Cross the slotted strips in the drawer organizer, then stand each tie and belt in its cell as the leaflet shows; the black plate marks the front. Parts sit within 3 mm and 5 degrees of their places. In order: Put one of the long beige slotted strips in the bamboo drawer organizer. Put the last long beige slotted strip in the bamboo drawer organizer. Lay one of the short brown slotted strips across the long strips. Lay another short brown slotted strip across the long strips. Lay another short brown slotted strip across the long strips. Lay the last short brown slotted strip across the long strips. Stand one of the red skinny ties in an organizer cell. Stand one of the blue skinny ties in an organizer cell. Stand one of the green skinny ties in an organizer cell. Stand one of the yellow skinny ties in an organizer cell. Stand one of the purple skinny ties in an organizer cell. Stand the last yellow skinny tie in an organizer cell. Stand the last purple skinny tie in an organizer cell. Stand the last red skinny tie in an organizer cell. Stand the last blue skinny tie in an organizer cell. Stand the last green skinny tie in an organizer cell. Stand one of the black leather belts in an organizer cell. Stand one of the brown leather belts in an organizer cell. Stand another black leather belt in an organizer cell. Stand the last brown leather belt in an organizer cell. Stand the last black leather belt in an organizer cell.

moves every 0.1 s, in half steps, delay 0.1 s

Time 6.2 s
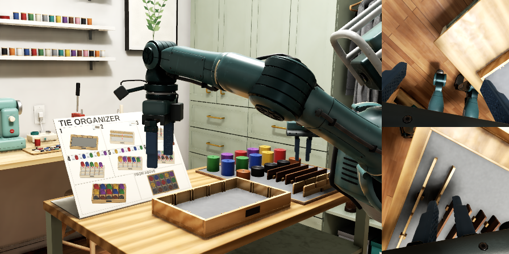C509 R595581594500600499402500519022e658559613 L484551469499600500521500598110e535509415

R559506524500538500500e571504451
R559508524500536500500e571496445
R559508524500536500500e570484439
R561506524500536500500e568472433
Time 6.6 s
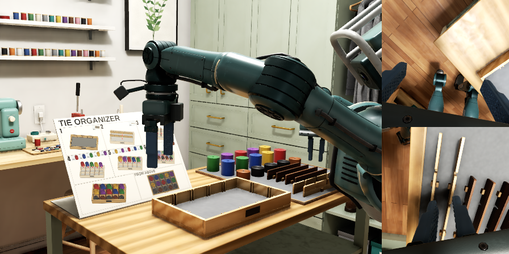C509 R607582600500600500411500546022e674559602 L484551469499600500521500598110e535509415

R561506524500538500500e563468429
R559506524502538500500e557462428
R557506524502534500500e545456431
R542516518500524498500e533462444
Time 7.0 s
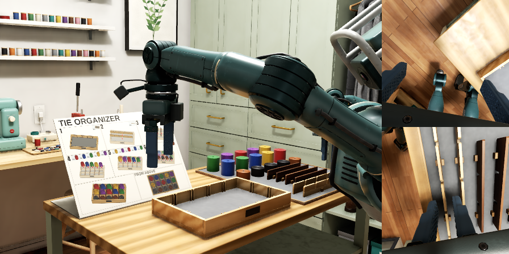C509 R620583605500600500427500569022e688553587 L484551469499600500521500598110e535509415

R523526510500514500500e521478464
R511526505500506500500e508496483
R502518502
hold
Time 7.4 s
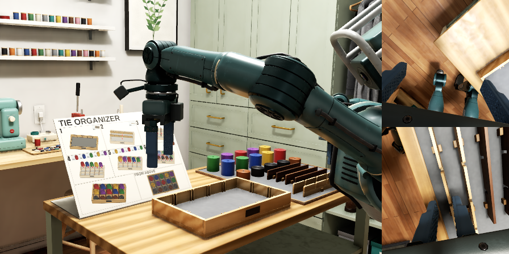C509 R625588607500600500434500575022e693548579 L484551469499600500521500598110e535509415

R500502498
hold
hold
R496514500
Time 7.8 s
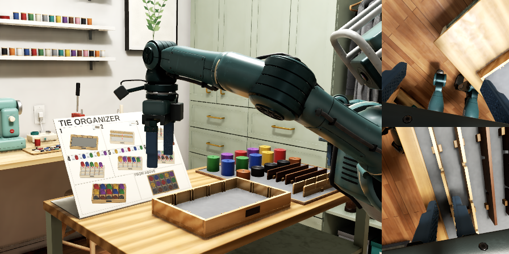C509 R625589607500600500434500575022e694548578 L484551469499600500521500598110e535509415

R494530499500498500500
R492540499
R494544499500498500500
R496542498
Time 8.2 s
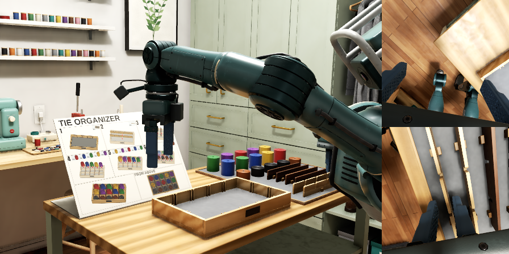C509 R624595607500600500433500575022e693549579 L484551469499600500521500598110e535509415

R498534500
R498528500e496508502
R500524500e498508500
R500514500e498504500
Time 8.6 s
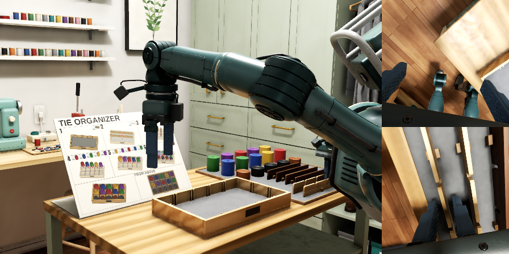C509 R623603607500600500433500574022e693549579 L484551469499600500521500598110e535509415

Re498500500
hold
R500500500500498500478
hold
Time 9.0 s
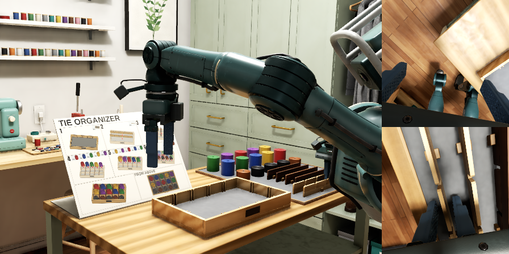C509 R623604607500600500433500574022e693550579 L484551469499600500521500598110e535509415

hold
hold
hold
hold
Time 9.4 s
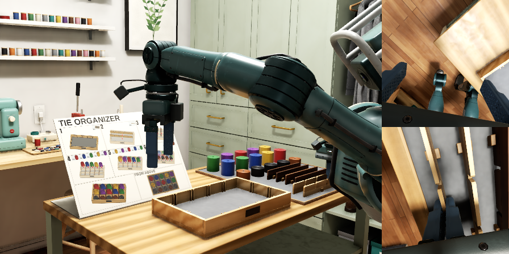C509 R623604607500600500432500574004e693550579 L484551469499600500521500598110e535509415

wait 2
R500480500
R498456500
R490430501e488490521
R474420503e478490542
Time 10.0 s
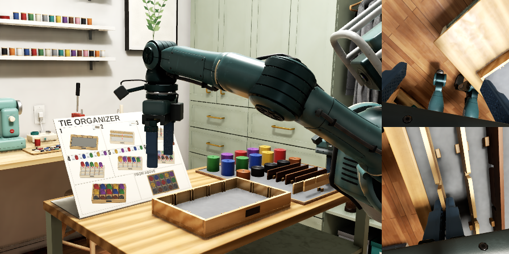C509 R623597607500600500432500574004e693549579 L484551469499600500521500598110e535509415

R442442508498502500500e455484573 Le500496500
R413472511e431482595
R396490504e419484598
R393494495e409492592
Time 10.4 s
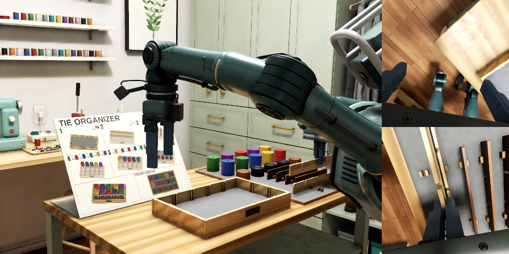C509 R609587608501600499433501574004e684546593 L484551469499600500521500598110e535509415

R398494480
R400496468500500502500
R405496455
R408496447
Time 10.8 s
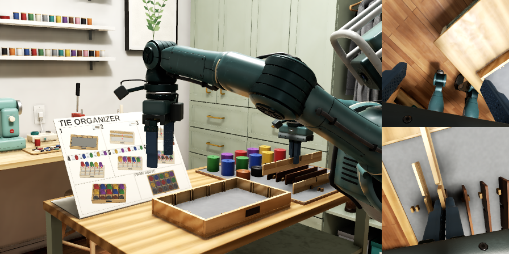C509 R587586603500600499433501574004e663544611 L484551469499600500521500598110e535509415

R410494445498500502500
R410494445
R410496443
R410496443500500502500
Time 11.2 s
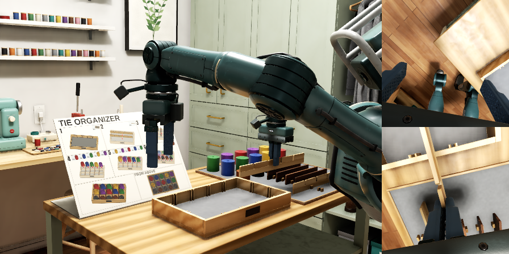C509 R567585590500600498433501574004e638547621 L484551469499600500521500598110e535509415

R412494442e384506502 Le500500500
R412494444498500504500
R410494445
R410496445
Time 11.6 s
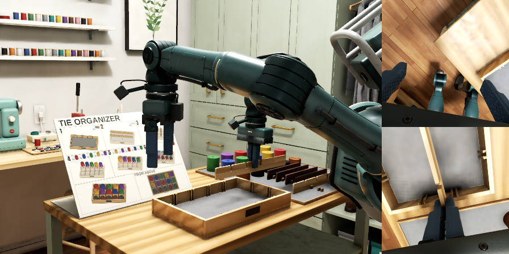C509 R548584578498600497433501574004e612548621 L484551469499600500521500598110e535509415

R410496443
R412496444
R414496444498498502500
R419498450
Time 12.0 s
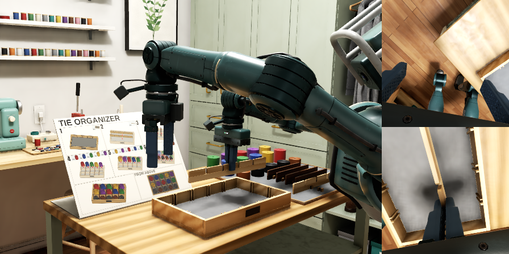C509 R529583565499600497433501574004e589549613 L484551469499600500521500598110e535509415

R442510464
R468522481
R487524495
R496516500
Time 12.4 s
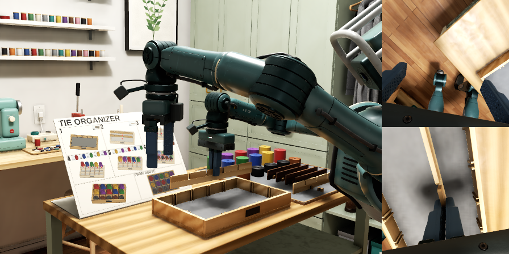C509 R518586558498600497433501574004e576550606 L484551469499600500521500598110e535509415

R500508500
hold
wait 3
R502502500
R502506498
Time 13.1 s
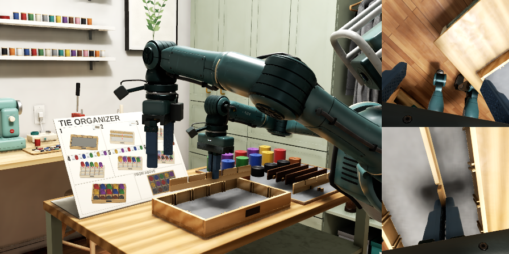C509 R518587558497600496433501574004e577551606 L484551469499600500521500598110e535509415

R504508496
R503508494
R503510494500502502500
R501510494
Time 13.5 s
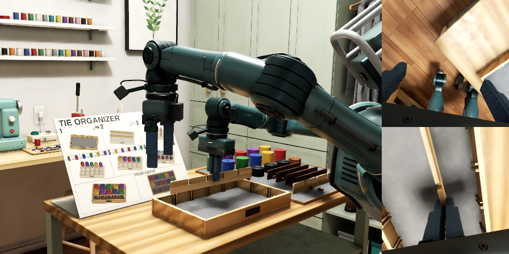C509 R519589557497600496433501574004e577551606 L484551469499600500521500598110e535509415

R502510496
R502510496
R502510498
R502512500
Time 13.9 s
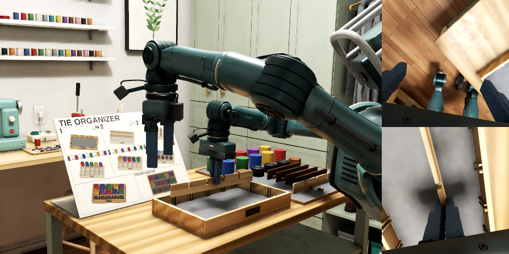C509 R519591556497600496433500575004e577553606 L484551469499600500521500598110e535509415

R500512500
R500510500
R502508502
R502508504
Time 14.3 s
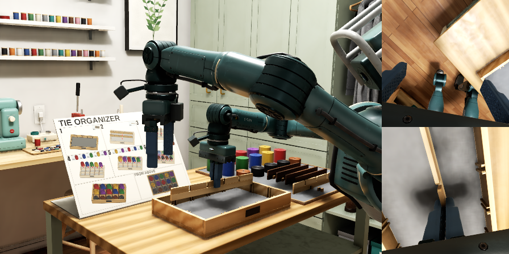C509 R519594556497600496433501574004e577554606 L484551469499600500521500598110e535509415

R500508502
R500508500502500498500
R500510500504500496500
R500510500504500496500
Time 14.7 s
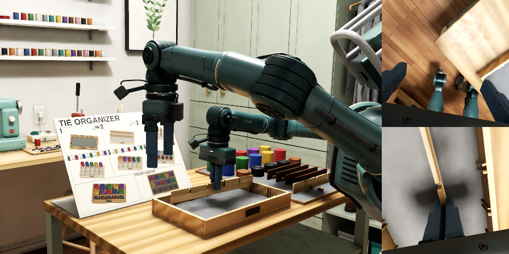C509 R519596556498600497433501574004e577554606 L484551469499600500521500598110e535509415

R500510500504500498500
R500510500502500498500
R500512500
R500512500
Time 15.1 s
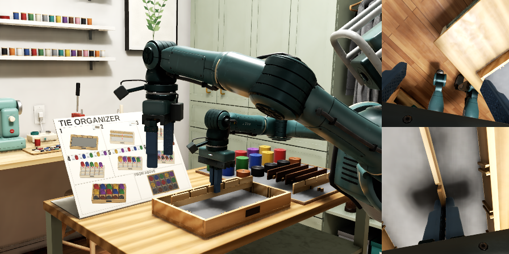C509 R519598556500600499433501574004e576555605 L484551469499600500521500598110e535509415

R500510500
R500510500
R500512500
R500512500
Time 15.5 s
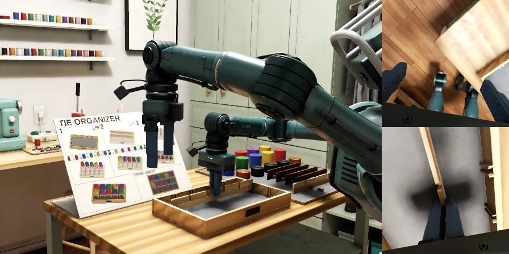C509 R519600556500600499433501574004e576556605 L484551469499600500521500598110e535509415

R500510500
R500510500
R500512500
R500510500
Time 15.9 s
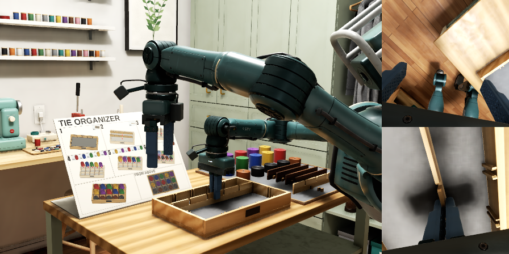C509 R519603556500600499433501574004e577557605 L484551469499600500521500598110e535509415

R498506500
R498506500500500500500
hold
hold
R500500500
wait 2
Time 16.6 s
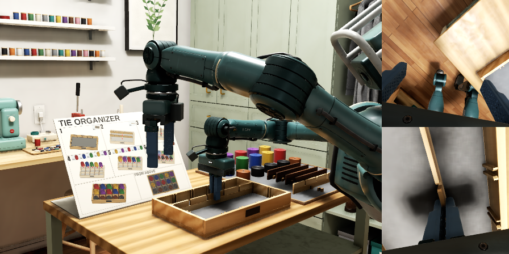C509 R519603556500600499433501574004e577557605 L484551469499600500521500598110e535509415

hold
R498500500500500500516
hold
hold
hold
